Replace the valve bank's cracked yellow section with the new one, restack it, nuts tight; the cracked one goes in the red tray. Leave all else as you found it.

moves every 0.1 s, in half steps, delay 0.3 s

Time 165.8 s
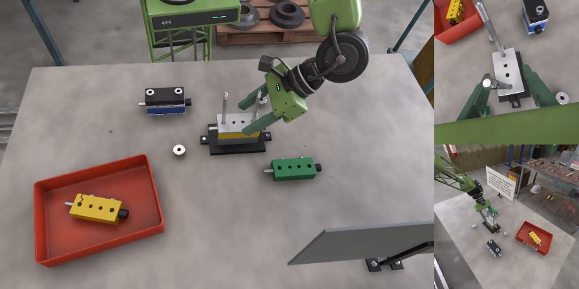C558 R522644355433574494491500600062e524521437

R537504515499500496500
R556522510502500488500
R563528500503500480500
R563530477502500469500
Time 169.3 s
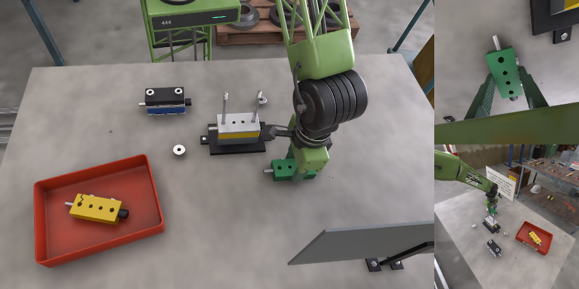C558 R553662333500600499492501600044e518533421

hold
R500496500
R500488500
R500472500
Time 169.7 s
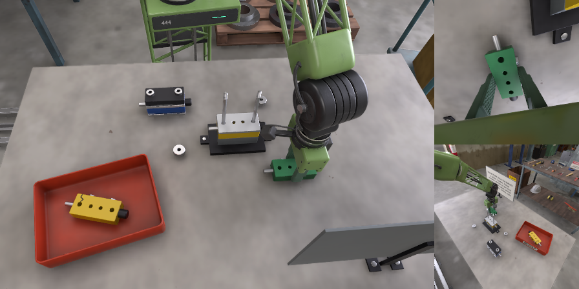C558 R553662333500600499492501600044e518533421

R500450500
R500426500
R500408500
R499398502
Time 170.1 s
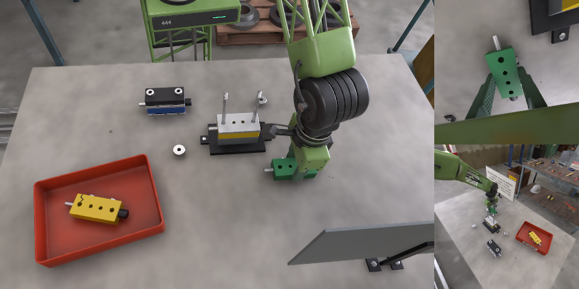C558 R553660333500600500492500600044e518532422

R497396501
R492396506
R482400511
R466410525
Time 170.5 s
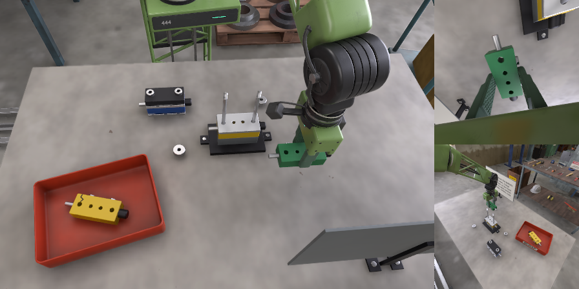C558 R553642333500600499492501600044e515525428

R450424536
R434440547
R425456553
R423466554
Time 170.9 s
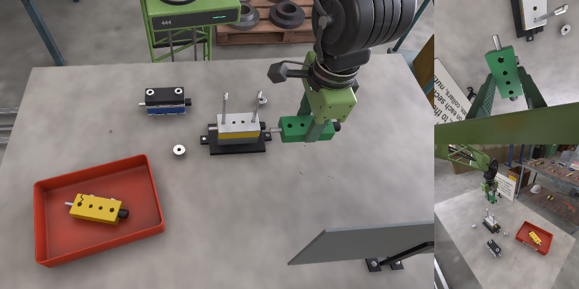C558 R549622335500600499492501600044e510517437

R425472553
R434480547
R447490537
R466506525
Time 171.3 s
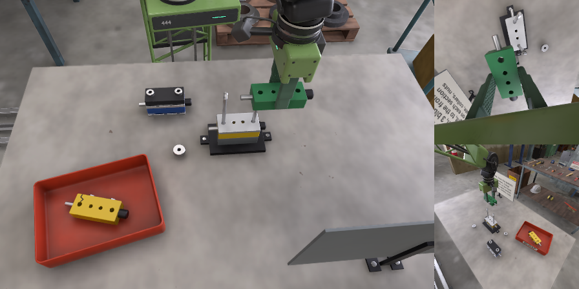C558 R533612346500600499492501600044e500506449

R481524513
R492530506
R497524503
R499512502
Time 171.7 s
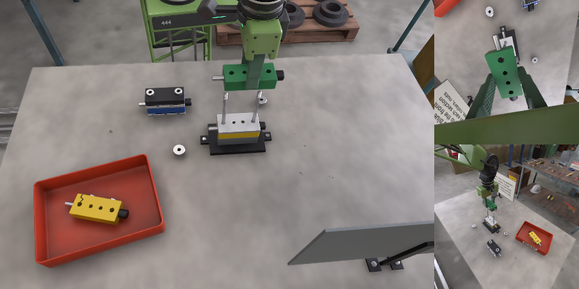C558 R522611354500600499492501600044e494501457

hold
hold
hold
R500498500
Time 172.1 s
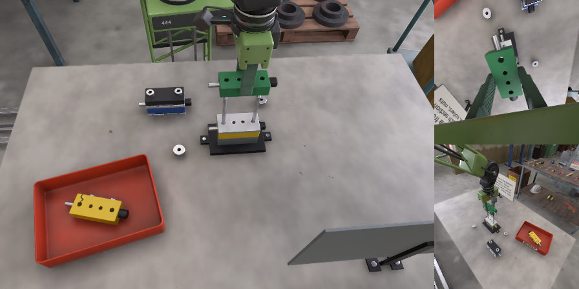C558 R521616355500600499492501600044e494502455

R500502500
R499504502
R499506502
R500506500
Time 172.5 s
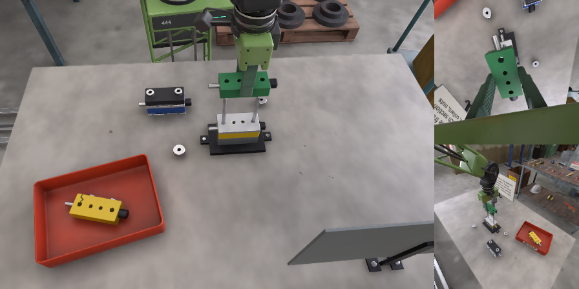C558 R521617355500600499492501600044e494502455

R500506500
R500506500
R500506500
R500508500
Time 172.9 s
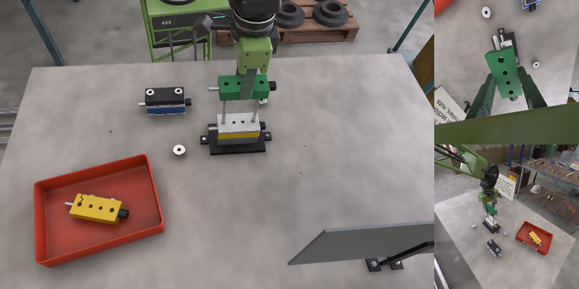C558 R521619355500600500492500600044e494502455

R500506500
R500506500
R500506500
R499506502
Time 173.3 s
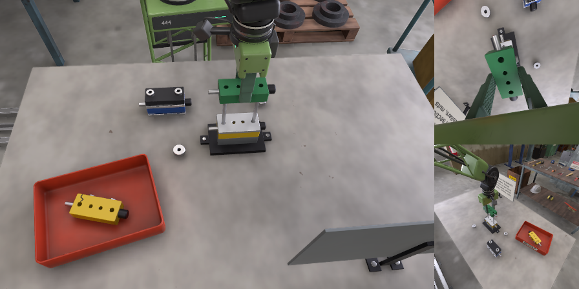C558 R521621355500600499492501600044e494503454

R500506500
R500506500
hold
hold
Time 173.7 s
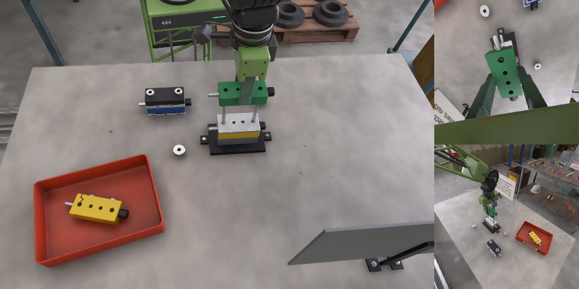C558 R521623355500600499492501600044e494503453

hold
R500504500
R500512500
R500526500
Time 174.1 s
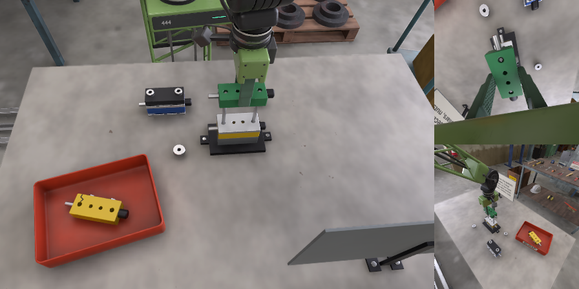C558 R521624355500600499492501600044e495503452

R499538502
R500546500
R500546500
R500546500
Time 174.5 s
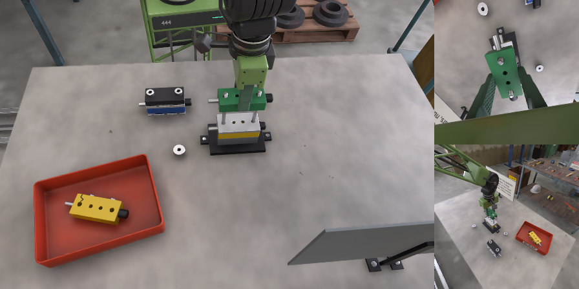C558 R521629355500600499492500600044e495504451

R500540500
R501528503
R501518503
R500512500
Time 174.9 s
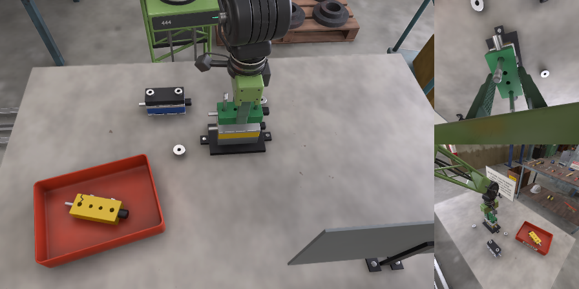C558 R521640355500600499492501600044e496508446

R500508500
R500502500
hold
hold
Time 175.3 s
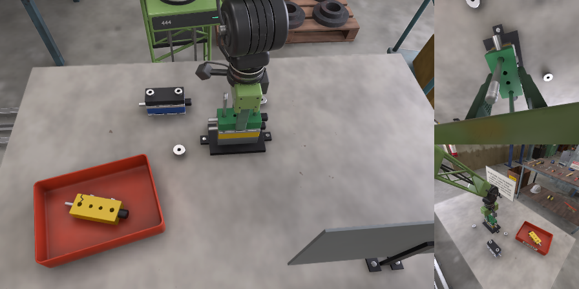C558 R521644355500600500492500600044e497509443

R500502500501500498515
R500500500
hold
R500498500
R500492500
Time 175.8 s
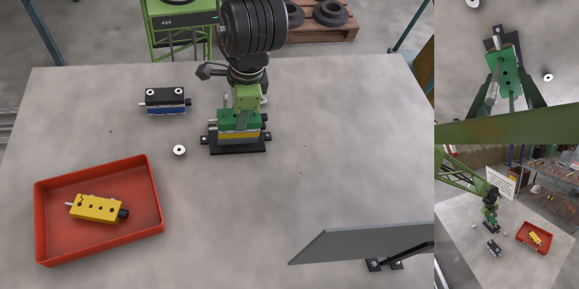C558 R521644355500600500492500600046e497509443

R500482500
R500464500
R500448500
R499440502
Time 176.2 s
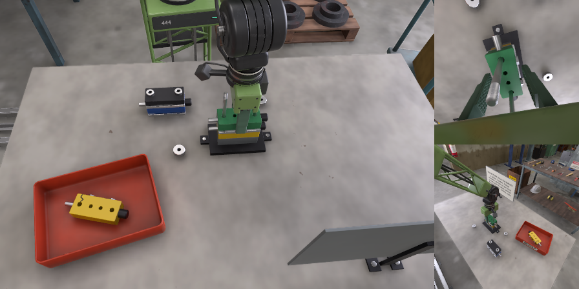C558 R521644355501600500492500600059e497509443

R499438502
R496444499
R492452499
R479468499
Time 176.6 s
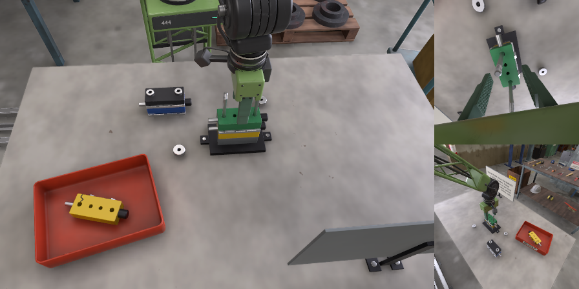C558 R521634355501600500492500600059e496506448

R465488499
R446514497
R430528502
R416538512
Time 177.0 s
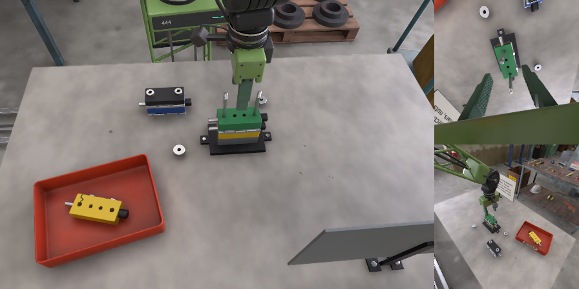C558 R519623355501600500492500600059e493503453

R409542520
R408546535
R414546549
R425544561
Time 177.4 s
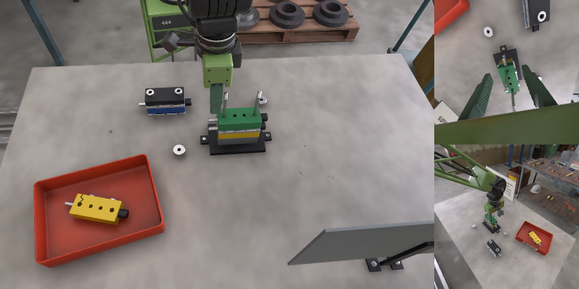C558 R504628356501600500492500600059e487503452

R435540567
R449534563
R463528555
R477520539
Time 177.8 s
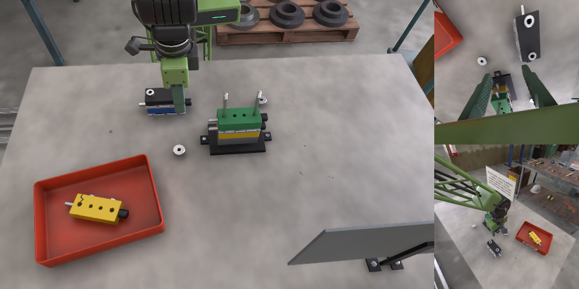C558 R486639365501600500492500600059e478501454

R485510525
R492504510
hold
hold
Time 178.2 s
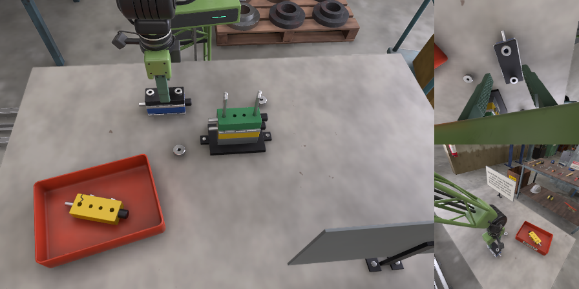C558 R477645377501600500492500600059e474499458

hold
R502510501
R501522503
R500536500
